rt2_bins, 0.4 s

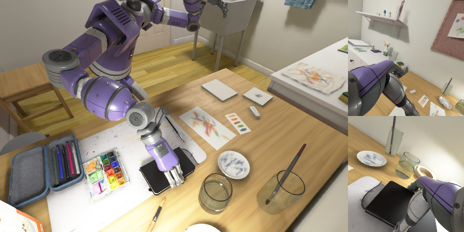R 475 -586 26, 5 7 -100, 80 -60 -1, 96, tips 16 -12 122, 21 105 124, 4 97 125, -13 99 121. L 470 55 357, 23 -76 -60, -97 -20 -11, 96, tips 15 12 123, 21 -106 124, 4 -106 125, -13 -107 122. Camera 568 -863 567, -21 68 -70, 95 30 1

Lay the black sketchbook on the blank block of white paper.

0 128 128 134 128 128 128 33 128 128 128 129 127 128 128 128 128 128 128 128 128 128 128 128 128 128 0 128 128 128 128 128 128 128 128 128 128 128 128
